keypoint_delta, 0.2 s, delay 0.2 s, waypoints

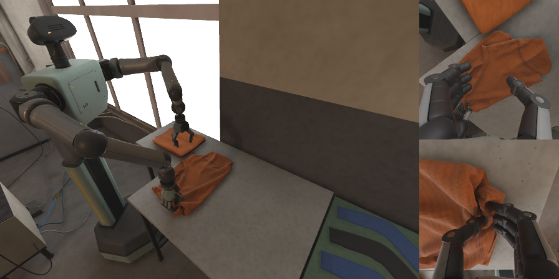R -223 885 637, -1 100 1, -60 0 -80, 13, tips 0 -16 144, 23 15 146, 0 15 146, -23 14 146. L -186 717 965, 1 100 0, 97 -1 23, 65, tips 0 42 145, 23 -41 147, 0 -41 147, -23 -41 147. Base. Camera 924, -2 59 81, 100 4 0

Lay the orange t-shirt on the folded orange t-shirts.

R498500498505500506495500494t500496500i500503500m500504500r500503500 L499499501505500500496501500t500500500i500500500m500500500r500500500 B500500500
